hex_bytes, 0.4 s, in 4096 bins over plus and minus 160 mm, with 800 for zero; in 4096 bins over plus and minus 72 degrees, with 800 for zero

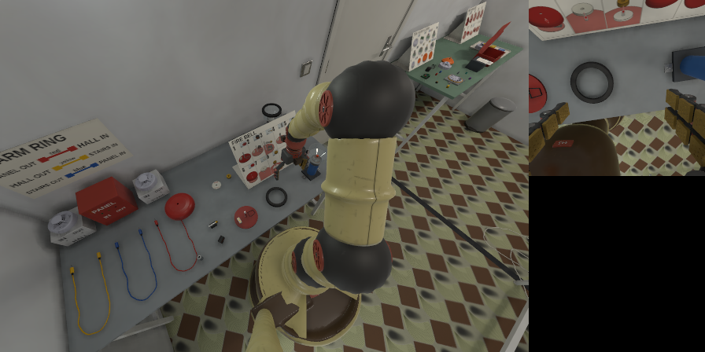R 123 747 489, 1 100 1, 88 -1 48, 132. Base. Camera 933, 0 85 53, 100 0 0

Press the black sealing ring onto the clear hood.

7A456EBC67FF7FA7CE008800800800
